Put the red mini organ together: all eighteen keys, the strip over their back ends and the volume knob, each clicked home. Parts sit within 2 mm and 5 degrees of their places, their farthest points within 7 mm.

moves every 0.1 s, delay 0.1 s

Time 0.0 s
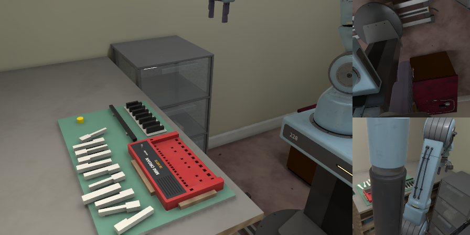C530 R540556506500600499456501590072e604475463

hold
B500495500
B500483500
B501468500
B501455500
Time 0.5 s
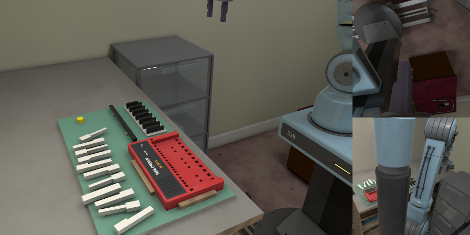C530 R537556511500600499456500590072e601475469

B501448500
B501449500
B500455499
B500467499
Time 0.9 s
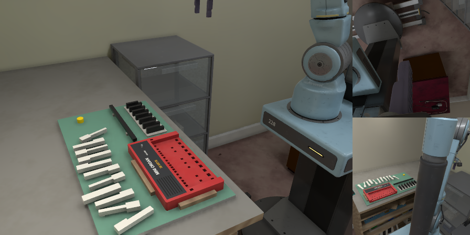C530 R527556531500600499456501590072e591475489

B501483500
hold
hold
hold
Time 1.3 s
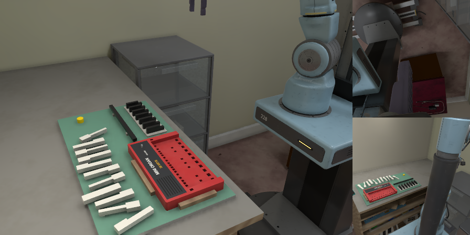C530 R526556535500600499456501590072e589475492

hold
hold
R500500499
R499502494
R498504487
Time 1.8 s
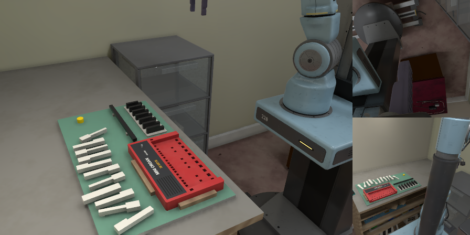C530 R525556534500600499456501590072e589475492

R497507478
R496509470
R494512461
R493514455
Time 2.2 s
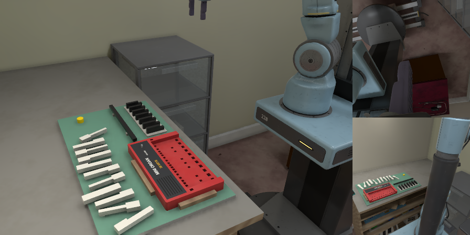C530 R524559523500600499456501590072e590475488

R493515453
R493515452500499500500
R493515453
R493515452
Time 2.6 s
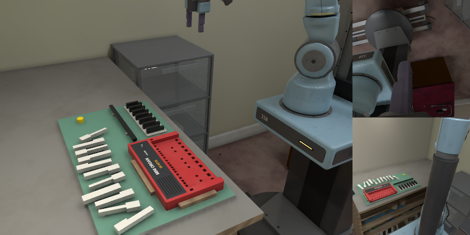C530 R521566503500600500456501590072e589474484

R494515453
R493515453
R493515452
R493515453501499500500
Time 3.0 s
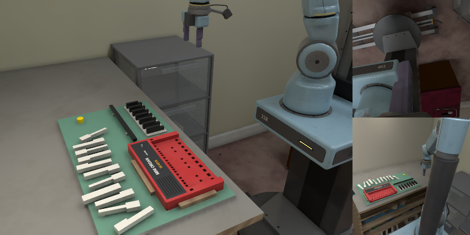C530 R518573482501600500456501590072e585475481

R493514454
R493515453
R493515452
R493514453
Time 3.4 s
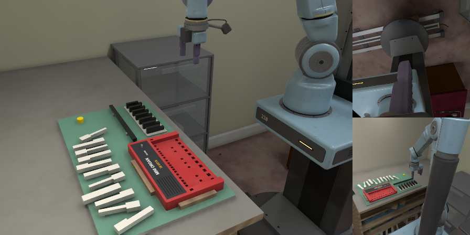C530 R515579461501600501455500589072e576478477

R493514453
R493515453
R494514457
R495511466500499499500
